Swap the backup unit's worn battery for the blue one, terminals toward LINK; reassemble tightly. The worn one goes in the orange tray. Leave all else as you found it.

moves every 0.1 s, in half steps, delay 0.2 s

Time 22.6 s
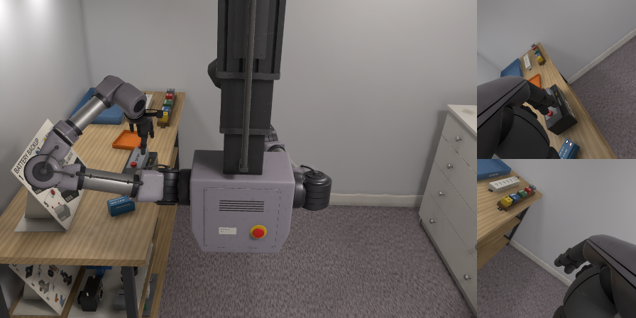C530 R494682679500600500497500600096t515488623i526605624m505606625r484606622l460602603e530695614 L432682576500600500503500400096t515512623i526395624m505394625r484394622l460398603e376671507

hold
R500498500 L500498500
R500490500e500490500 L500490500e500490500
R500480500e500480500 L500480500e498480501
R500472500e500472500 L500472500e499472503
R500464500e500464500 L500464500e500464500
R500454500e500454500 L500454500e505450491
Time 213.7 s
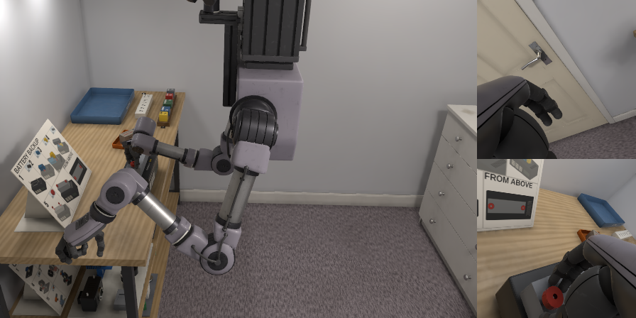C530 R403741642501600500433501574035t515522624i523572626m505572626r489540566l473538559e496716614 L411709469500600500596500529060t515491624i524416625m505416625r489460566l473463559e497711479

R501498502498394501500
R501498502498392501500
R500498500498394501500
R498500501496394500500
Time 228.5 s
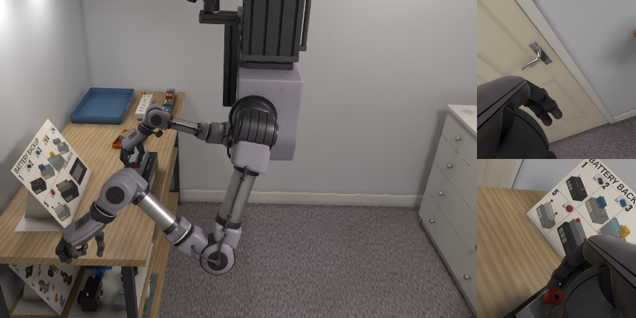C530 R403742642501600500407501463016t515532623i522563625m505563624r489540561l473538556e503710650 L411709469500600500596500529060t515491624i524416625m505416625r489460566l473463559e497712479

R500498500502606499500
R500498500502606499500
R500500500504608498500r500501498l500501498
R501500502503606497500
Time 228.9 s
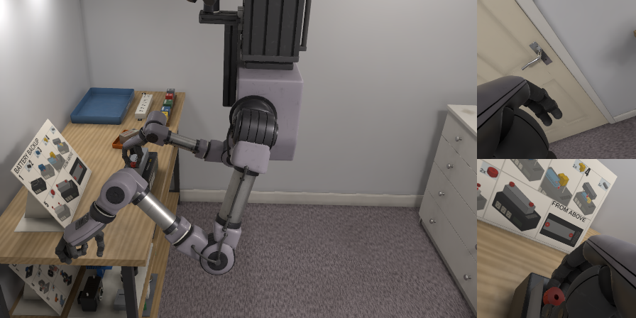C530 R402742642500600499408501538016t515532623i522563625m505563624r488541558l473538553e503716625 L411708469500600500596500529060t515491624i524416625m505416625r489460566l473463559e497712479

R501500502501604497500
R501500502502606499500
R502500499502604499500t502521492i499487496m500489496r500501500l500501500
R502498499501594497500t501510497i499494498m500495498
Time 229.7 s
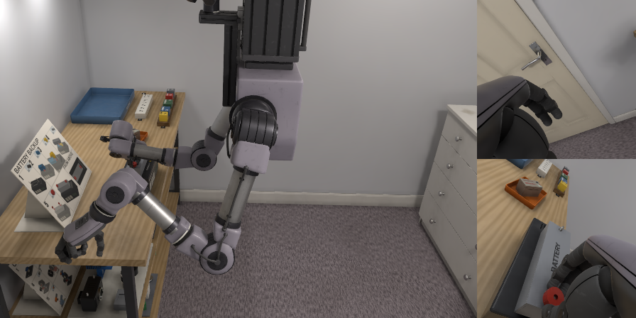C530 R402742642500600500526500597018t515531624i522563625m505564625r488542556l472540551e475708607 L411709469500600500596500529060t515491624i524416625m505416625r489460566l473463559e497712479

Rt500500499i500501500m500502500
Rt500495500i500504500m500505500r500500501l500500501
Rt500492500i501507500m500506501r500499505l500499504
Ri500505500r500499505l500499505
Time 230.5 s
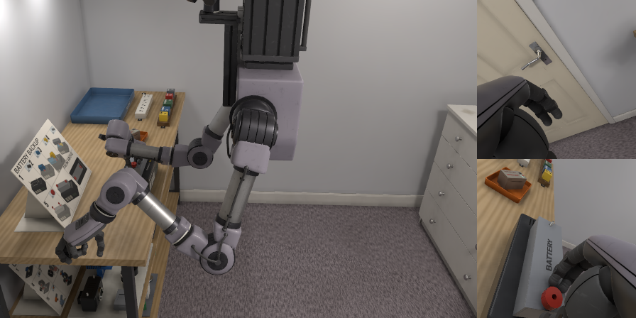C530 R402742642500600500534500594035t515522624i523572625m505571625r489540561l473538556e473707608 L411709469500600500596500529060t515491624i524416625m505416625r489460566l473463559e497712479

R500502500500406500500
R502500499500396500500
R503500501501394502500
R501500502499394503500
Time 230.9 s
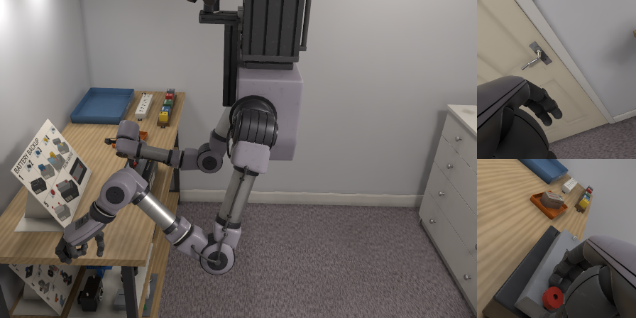C530 R402742642501600499487501599034t515522625i523572625m505571625r489540566l473538559e484712607 L411709469500600500596500529060t515491624i524416625m505416625r489460566l473463559e497712479

R501500502498392501500
R500500500498392501500
R500500500499392503500
R500500500498392501500
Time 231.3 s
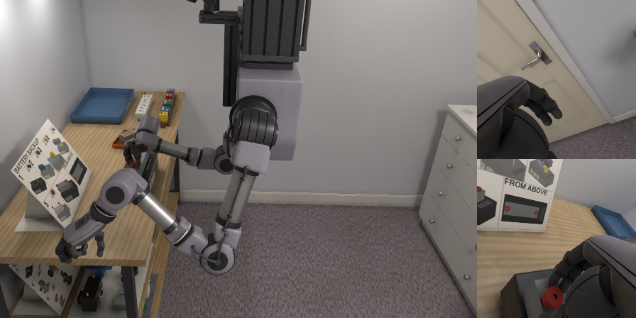C530 R403742642501600500422501563034t515522625i523572625m505571625r489540566l473538559e499716617 L411709469500600500596500529060t515491624i524416625m505416625r489460566l473463559e497711479

R500500500498392501500
R500500500498396501500
R503500501497394499500
R501500502497392499500
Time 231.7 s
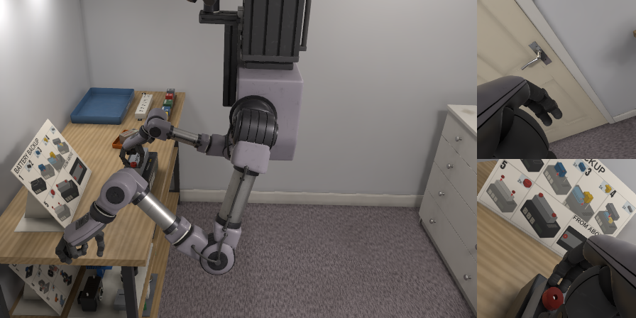C530 R402742642501600501400501491034t515522625i523572625m505571625r489540566l473538559e504714640 L411709469500600500596500529060t515491624i524416625m505416625r489460566l473463559e497711479

R499500503497392499500t499502500i500499500m500499500
R498500501497392499500t500506500i500496500m500495500
R498500501497394497500i499492500
R500498500497412497500t500505500i500495500m500495500
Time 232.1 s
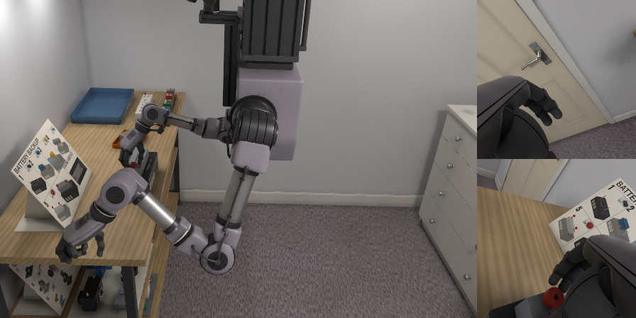C530 R403742642500600502434502425033t515523625i523571625m505571625r489540566l473538559e496705656 L411709469500600500596500529060t515491624i524416625m505416625r489460566l473463559e497712479

R499498498497432499500t499504500i500495500m500495500
R500500500497482499500t500504499i500498500m500498500
R500500500499530498500t501515495i499493498m500494497r500500498l500500498
R502502499499564498500t502525491i499489496m500490495r500500497
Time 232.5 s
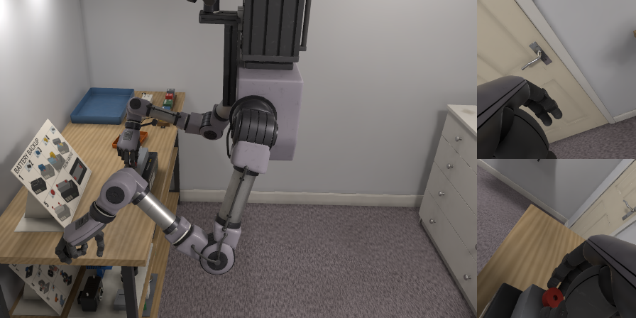C530 R402742642499600501491501400021t516529625i522565625m505564625r489540566l473538559e480701653 L411709469500600500596500529060t515491624i524416625m505416625r489460566l473463559e497712480

R500500500500580500500t502525490i499488496m500488495r500500497l500500497
R500500500500588500500t504526490i499487496m500487495r500500497
R499500498500588500500t505519493i499490497m500491496r500500497l500500498
R499498498501590502500t506519494r500500497l500500498
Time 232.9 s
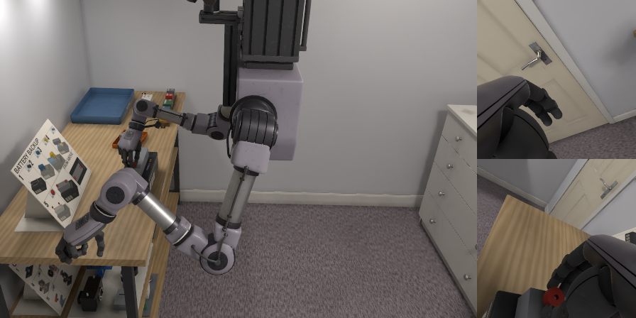C530 R403742642501600501456501410016t513532624i522563625m505563624r489540563l473538557e489703657 L411709469500600500596500529060t515491624i524416625m505416625r489460566l473463559e497711479

R498500501501588502500t506517495i499492498m500492497r500500497l500500498
R498500501501590502500t506518494r500501497l500501498
R498500501500588500500t508519494i499491497m500491497r500501497l500501498
R501500497500580500500i499490497m500493498l500501498
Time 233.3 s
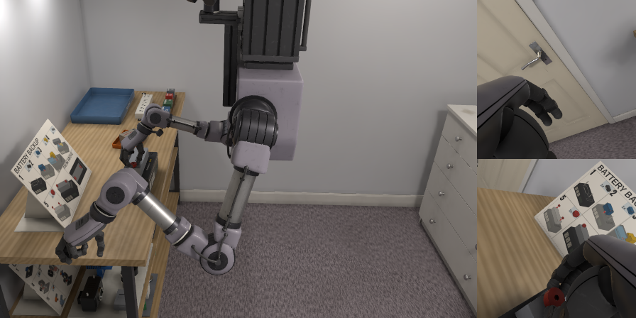C530 R403742642501600500411501454017t512532624i522563625m505563624r489540560l473538555e502709652 L411709469500600500596500529060t515491624i524416625m505416625r489460566l473463559e497712479

R501500497500564500500t510517495i499491497m500494498r500501499l500501498
R501500497502540499500t511516495i499492497r500501499
Rt511514496i499493498m500496498r500501499l500501499
Rt512512497i499493498r500501499l500501499
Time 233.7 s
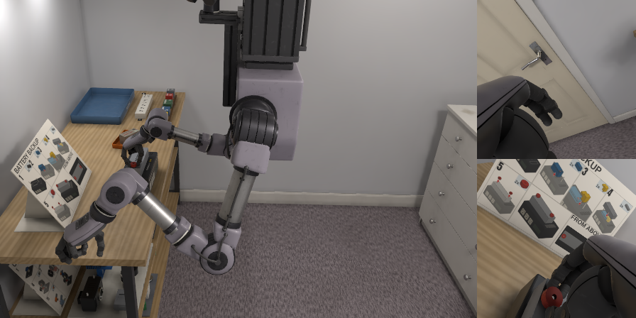C530 R402742643500600499400500508016t510532624i522563625m505562625r488541557l473539552e505715636 L411709469500600500596500529060t515491624i524416625m505416625r489460566l473463559e497712479

hold
R500500496499504498500m500497499
R500500496499532498500
R500500496499562498500
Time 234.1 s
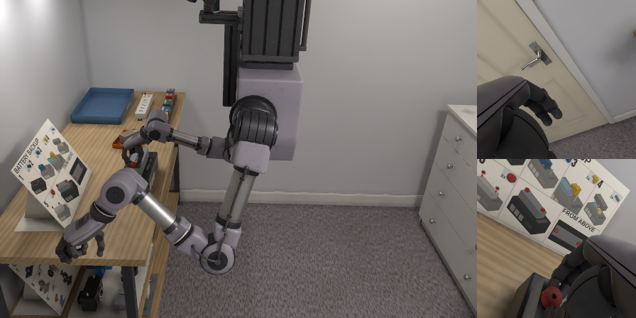C530 R403742643500600501401500514016t511532624i522564625m505561624r488543556l472540551e505715633 L411709469500600500596500529060t515491624i524416625m505416625r489460566l473463559e497712479

R499502494500552500500
R498502496500522500500t505512496i499490497m500498499
hold
Rt504514496m500497499
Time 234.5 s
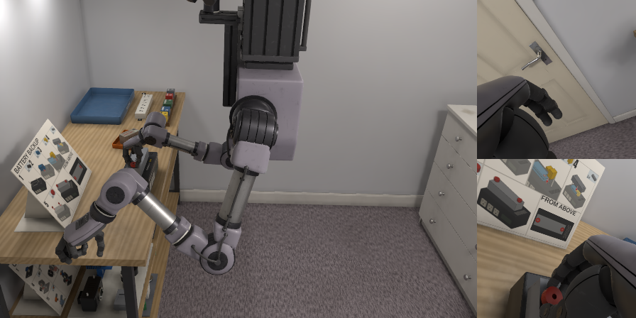C530 R403742642500600500409500542017t517531624i522565625m505561624r488543555l472540551e502717624 L411709469500600500596500529060t515491624i524416625m505416625r489460566l473463559e497712479

R498502496499504498500t504518494i499489496m500495498
R499502498499522498500t504520493i499488496m500494498
R499502498499544498500t505521493i499487496m500493498
R499502498500570500500t505522492
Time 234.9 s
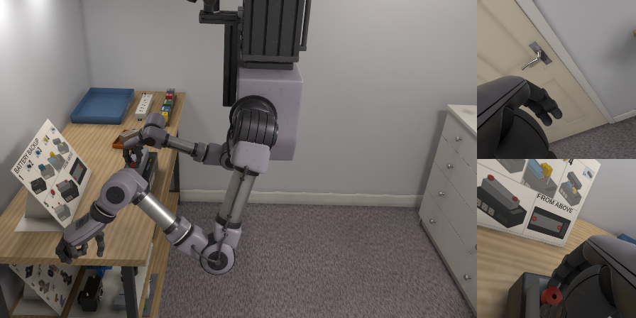C530 R403742642500600500411500545017t517531624i522564625m505561624r488543555l472540551e502717623 L411709469500600500596500529060t515491624i524416625m505416625r489460566l473463559e497712479

R499502498500592500500m500493497
R498502496501602497500t508520493i499489497
R497500499501602497500t511518494i499490497m500494497
R500500500501588497500t509516495i499491497
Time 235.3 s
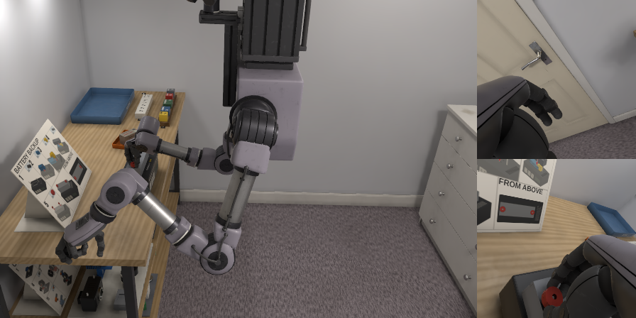C530 R403742642499600499439500579016t512532624i522563625m505562625r488543555l472540551e496716613 L411709469500600500596500529060t515491624i524416625m505416625r489460566l473463559e497712479

R503500501501572497500t508515495
R500500500502540499500m500494498
R500500500500516500500t508517495i499490497
Rt503519494i499489497m500491497
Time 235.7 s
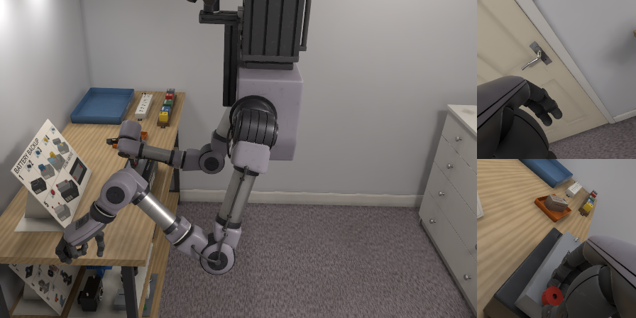C530 R402742642500600500497500600017t515531624i522563625m505562625r488543555l472540551e482711607 L411709469500600500596500529060t515491624i524416625m505416625r489460566l473463559e497712479

Rt502522492i499487496m500489496
Rt501517494i499490496m500491496
Rt501507498i500496499m500497499
Rt501500500i500501500m500501500
Rt501499500
Ri500501500m500501500
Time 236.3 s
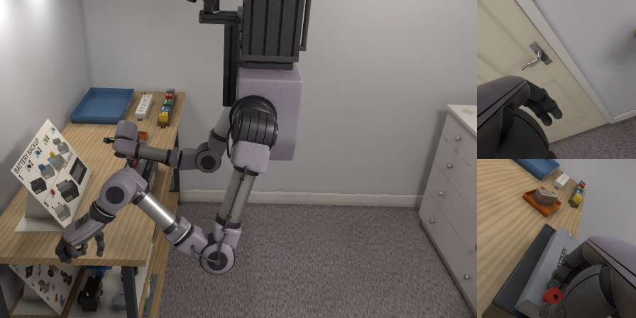C530 R402742642499600500504500600018t519531624i522564625m505564625r488543555l472540551e481711607 L411709469500600500596500529060t515491624i524416625m505416625r489460566l473463559e497712479

Rt500499500i500501500m500501500
Rt500498500i500502500m500503500
Rt499493500i501506500m500506500r500499503l500499502
Rt497490500i501510500m500508500r500498506l501498505
Ri501507500r500497507l501498506
Rt497496500i500503500r500499506l500499505
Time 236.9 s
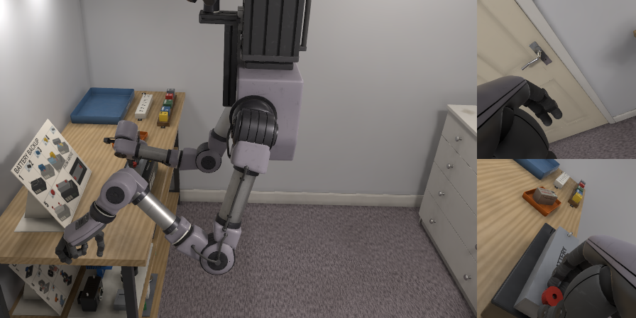C530 R402742642500600500504500600025t519528624i522567625m505567625r488542556l472540551e481711607 L411709469500600500596500529060t515491624i524416625m505416625r489460566l473463559e497712479

Rr500500504l500500504
R498498501r500500503
R498486501
R500468500
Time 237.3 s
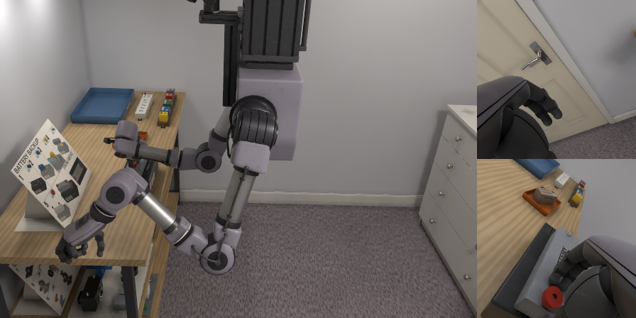C530 R402742642500600500504500600039t516520624i523574626m505573625r489540564l473538558e481711607 L411709469500600500596500529060t515491624i524416625m505416625r489460566l473463559e497712479

R500450500500494500500
R500440504500484500500
R502444537500466500500
R506458574499448498500
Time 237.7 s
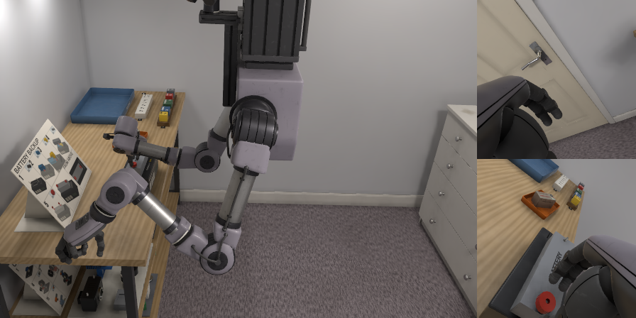C530 R402736642500600500502500600039t515520624i523574626m505573625r489540566l473538559e480710607 L411709469500600500596500529060t515491624i524416625m505416625r489460566l473463559e497712479

R508482609502440499500
R508502622500440500500
R510512626500442500500
R510512630501440502500
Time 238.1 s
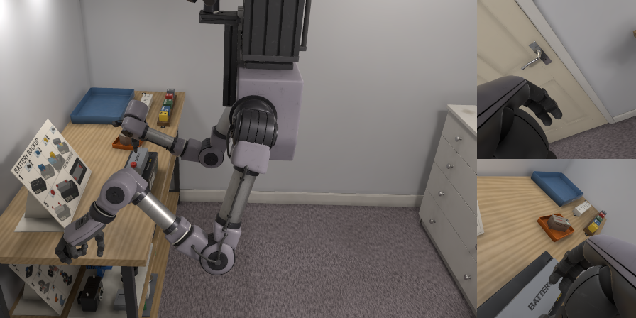C530 R403727656500600500470500595039t515520624i523574626m505573625r489540566l473538559e484712622 L411709469500600500596500529060t515491624i524416625m505416625r489460566l473463559e497711479

R510514630501438502500
R509518628498438501500
R508530622498438501500
R509548615498436501500
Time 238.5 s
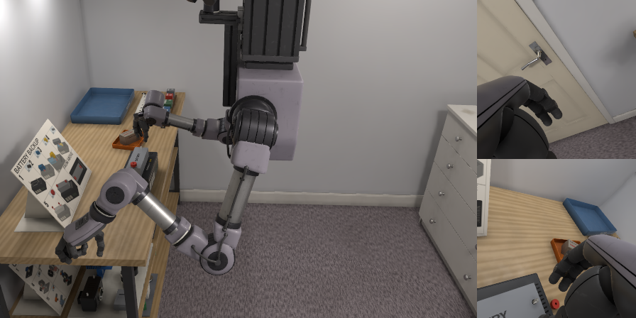C530 R405730682501600501432500573039t515520624i523574626m505573625r489540566l473538559e500704660 L411709469500600500596500529060t515491624i524416625m505416625r489460566l473463559e497711479

R509566595497440503500
R504578575497446503500
R503590549499454503500
R503596530501458502500
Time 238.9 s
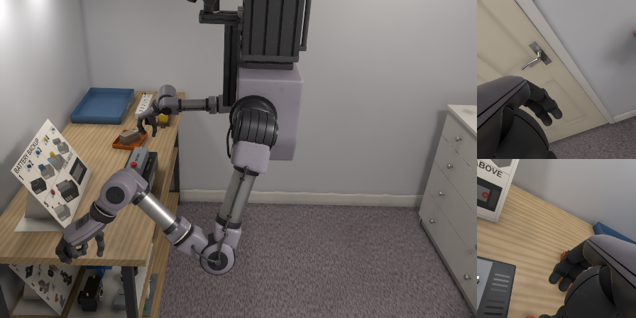C530 R406739705502600500407501536039t515520624i523574626m505573625r489540566l473538559e509685683 L411709469500600500596500529060t515491624i524416625m505416625r489460566l473463559e497711479

R503588516501466502500
R501574506501474502500
R501544502500486500500
R500518500
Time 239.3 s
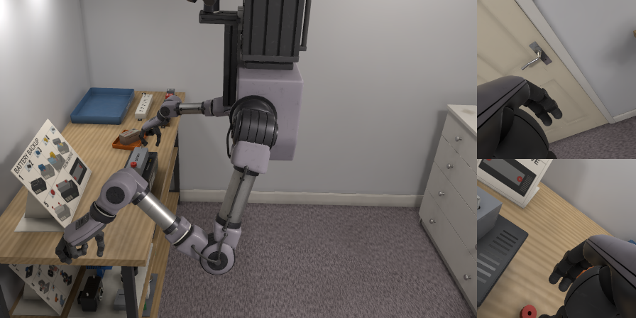C530 R406757712500600500400500506039t515520624i523574626m505573625r489540566l473538559e501689678 L411709469500600500596500529060t515491624i524416625m505416625r489460566l473463559e497712479

hold
hold
R501526497
R502552499
